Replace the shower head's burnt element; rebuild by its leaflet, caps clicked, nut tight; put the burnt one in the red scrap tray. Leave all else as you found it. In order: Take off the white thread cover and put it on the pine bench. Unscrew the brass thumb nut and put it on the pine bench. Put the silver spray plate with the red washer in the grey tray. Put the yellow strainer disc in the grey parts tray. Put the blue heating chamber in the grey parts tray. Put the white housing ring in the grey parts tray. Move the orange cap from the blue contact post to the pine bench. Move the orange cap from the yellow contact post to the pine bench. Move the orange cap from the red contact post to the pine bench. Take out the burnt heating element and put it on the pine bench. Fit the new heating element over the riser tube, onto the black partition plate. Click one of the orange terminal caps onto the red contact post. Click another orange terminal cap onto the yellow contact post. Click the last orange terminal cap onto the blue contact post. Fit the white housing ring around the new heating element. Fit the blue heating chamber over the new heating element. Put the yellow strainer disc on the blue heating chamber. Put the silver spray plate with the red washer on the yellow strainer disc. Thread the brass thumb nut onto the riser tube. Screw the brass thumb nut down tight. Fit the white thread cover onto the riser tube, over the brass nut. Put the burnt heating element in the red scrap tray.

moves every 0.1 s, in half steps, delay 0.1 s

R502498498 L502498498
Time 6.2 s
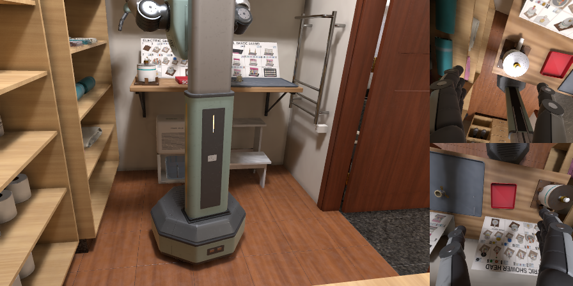C522 R460495759499600500408499460126t500425645i523574647m500574647r477574647e525420716 L375502732500600501592500540126t500576645i523426647m500426647r477426647e378427656

Li500498499r500498499
Li500490495r500490495
Li500486493r500486493
Li500480489r500480489
Li500484491r500484491
Li500487491r500487491
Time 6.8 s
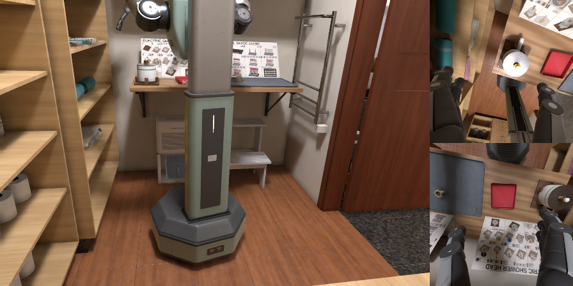C522 R460495759499600500408499460126t500425645i523574647m500574647r477574647e525420716 L375502732500600500592500540126t500576645i523409638m500426647r477409638e379427656

Li500491492r500491492
hold
hold
R502500496
L502500496i500499500r500499500
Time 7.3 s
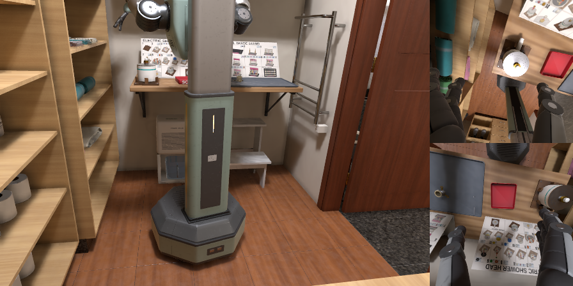C522 R460495759500600500408500460126t500425645i523574647m500574647r477574647e525420716 L375502732500600500592500540126t500576645i523398629m500426647r477398629e379427656

R502500498e497496508 Le495496505
Re501492512 Le493492507
Re500490514 Le491490507
Re500490514 Le489490507
R502500498e502486516 L502500498e489488507
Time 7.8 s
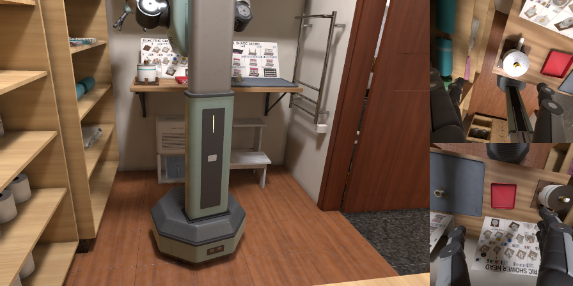C522 R460495759500600500408500460126t500425645i523574647m500574647r477574647e526418718 L375502732500600500592500540126t500576645i523397629m500426647r477397629e377425656

Re502484518 Le487486509
R502500496e502482518 Le487484509
Re502482520 Le487482509
Re502482520 Le487480509
Re500480520 Le487480509
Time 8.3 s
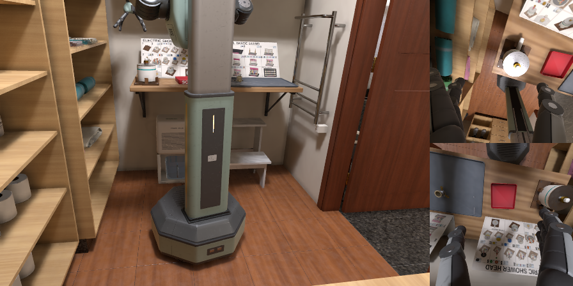C522 R460495759500600500408500460126t500425645i523574647m500574647r477574647e528413722 L375503732500600500592500540126t500576645i523397629m500426647r477397629e373421657

Re498480520 L502500496e487480511
Re498478518 Le489480511
Re498480518 Le489480511
Re498480518 Le491480511
Re496480518 Le491480511
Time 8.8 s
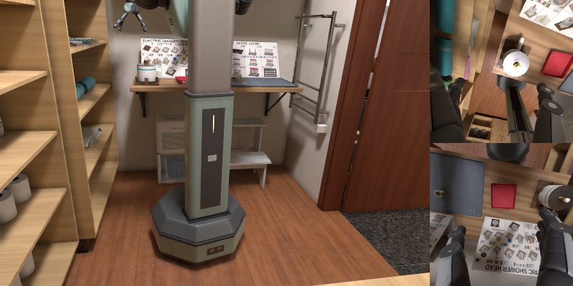C522 R460495759500600500408500461126t500425645i523574647m500574647r477574647e528407727 L375503732500600500592500540126t500576645i523397629m500426647r477397629e369414658

Re494480517 L502498496e491482511
Re494480515 Le493482511
R502498496e494482515 Le494482513
Re494484515 Le495484511
Re495486511 Le497486512
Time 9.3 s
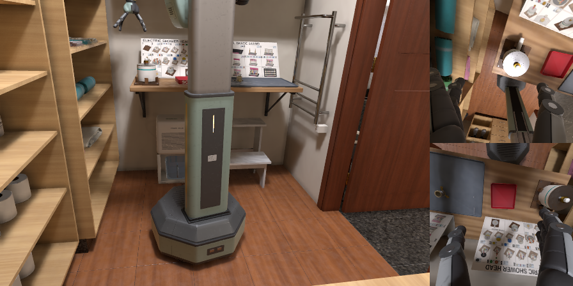C522 R460495759500600500408500461126t500425645i523574647m500574647r477574647e528401731 L375503732500600500592500540126t500576645i523397629m500426647r477397629e366408660

R502498498e493490509 Le499488510
Re493492509 L502496496e499492510
R502496498e495492507 Le499494508
Re495496505
hold
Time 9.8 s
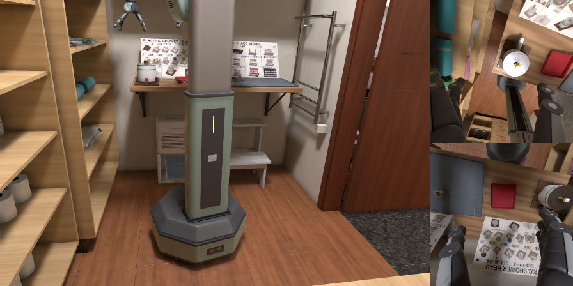C522 R460495759500600500408500461126t500425645i523574647m500574647r477574647e528397733 L375502732500600500592500540126t500576645i523397629m500426647r477397629e365404661

hold
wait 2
Ri500503499r500503499
Ri500511495r500511495
Ri500517491r500517491
Ri500519489r500519489
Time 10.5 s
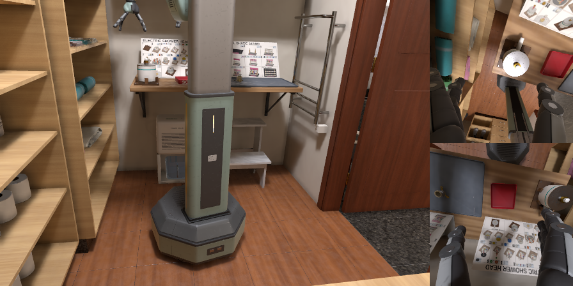C522 R460495759500600500408500461126t500425645i523579644m500574647r477579644e528397733 L375502732500600500592500540126t500576645i523397629m500426647r477397629e365404661

Ri500514491r500514491
Ri500512491r500512491
Ri500509493r500509493
hold
Ri500504497r500504497
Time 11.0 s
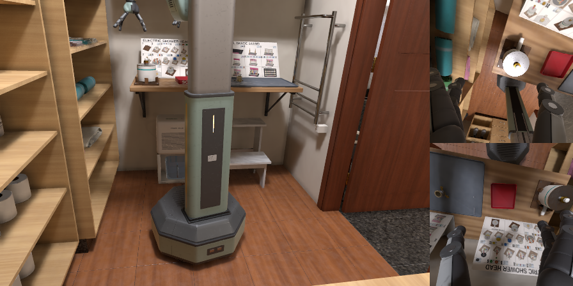C522 R460495759500600500408500461126t500424645i523600631m500574647r477600631e528397733 L375502732500600500592500540126t500576645i523397629m500426647r477397629e365404661

R497506494507496507500t500504500m500496500 L510502497500498500500t500496500m500504500
R489518487518492514500t500507500m500493500 L525506497500496500500t500493500m500507500e495520511
R490526485526490521500t500510500m500490500 L532512498500494500500t500490500m500510500e494526515
R489526487529488524500t500511500m500490500 L534518498500494500500t500489500m500511500
R489526491529488524500t500510500m500490500 L534520498500494500500t500491500m500511500
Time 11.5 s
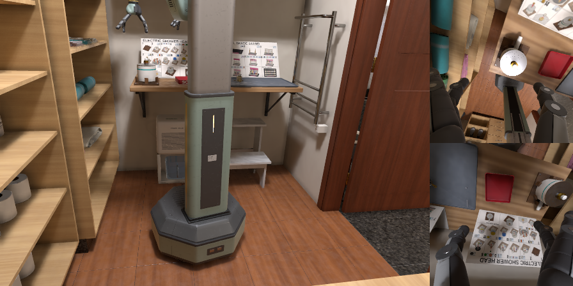C522 R458500757488598515411496455115t500432645i523603629m500565647r477603629e533397735 L379505732500600500590500543115t500568645i523397629m500435647r477397629e364407662

R490526497527488523500t500508500m500489500 L532520498500494500500t500492500m500511500
R490528499527486523500t500506499m500489499e536544522 L530522498500494500500t500494500m500511500
R492528503527488523500t500506499m500489499e535552524 L530522498500494500500t500494500m500511500
R494528503529488524500t500506500m500489500e532550522 L530524498500494500500t500494499m500511500
R492528503529488524500t500507500m500489500e537564525 L529522497500494500500t500493499m500511500
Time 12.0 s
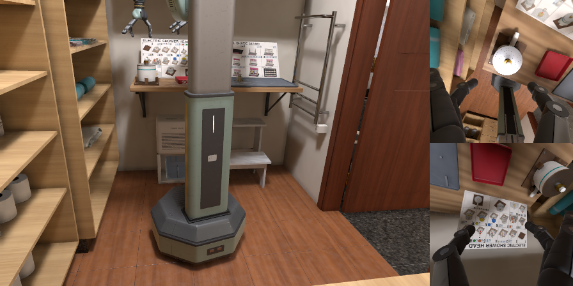C522 R454508758463584539419491442086t500444645i523603629m500548646r477603629e544408740 L389512732500600500587500549086t500556646i523397629m500453647r477397629e365411667

R490528501529486524500t500508500m500489500e543580525 L529522495500494500500t500492499m500511500
R490530501529486524500t500509500m500488500e552588520 L529524497500494500500t500491500m500512500
R490528499527488523500t500509499m500495500e561600513 L528524499500494500500t500491500m500512500
R489526495527490523500t500509500m500495500e564612506 L527524497500494498500t500491500m500512500
R487524490525490523500t500509500m500497500e563618497 L521524496t500491500m500511500
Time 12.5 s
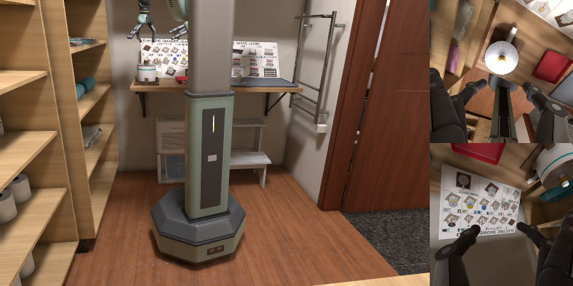C522 R450515759444564552428492431064t500453645i523603629m500535646r477603629e554427744 L395519732500600500585500553061t500547645i523397629m500468647r477397629e367414670

R487522488524490521500t500509500e549610492 L511522495502496500500t500491500m500506500e503510508
R488522486522490519500t500509500m500498500e527600489 L506524497t500490500m500505500e505518513
R482522482524490519500t500506499i500498501m500489498r500498501e503598490 L502516498t500489500m500502500
R479522477524490521500t500501500i500499500m500499500r500500499e485600490 Lt500488500
R476524467524490519500t500502500i500501500r500501499e476606485 L498500496t500497499m500505498
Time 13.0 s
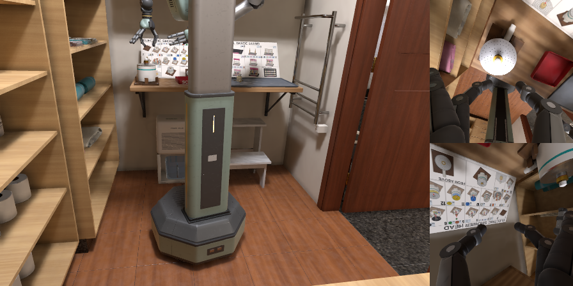C522 R446522756430542558435496424047t500464645i523601630m500529646r477601630e564455742 L398524732500600501583500555040t500534645i523397629m500477647r477397629e367418672

R467526452524490519500t500502500r500502499e469616476 Lt500488497i500502502m500520493r500502502
R463524441518494514500e459610471 Lt500498500i500500499m500499500r500500499
R463522435 Lt500496501m500495502
R462520433 Lt500499501
R462520431 Li500496496m500495501r500496496
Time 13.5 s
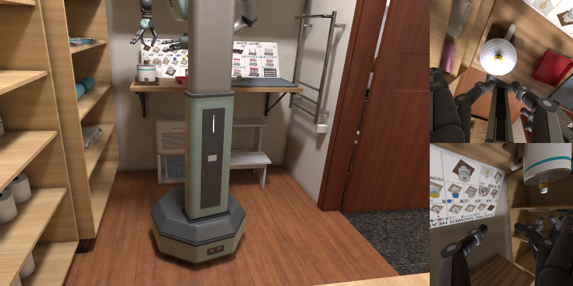C522 R438529742424527559439500421048t500466645i523603629m500531646r477603629e555482737 L398524732500600501583500555029t500526645i523401632m500480646r477401632e367418672

R462516431502500502500 Li500496496r500496496
R466514433e461572455 Li500496496r500496496
R468516432e477580441
R468516432e480580431
R468512434e482572427
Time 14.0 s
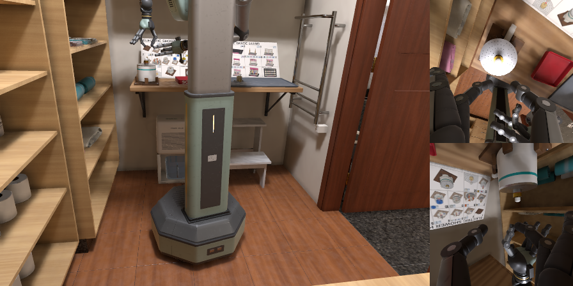C522 R427534724424526559439500421048t500466645i523603629m500531646r477603629e543502725 L398524732500600501583500555031t500525645i523401633m500477647r477401633e367418672

R471510440e488562428 Li500496496r500496496
R479510453e493546441
R491504477e499520474
Li500496496r500496496
hold
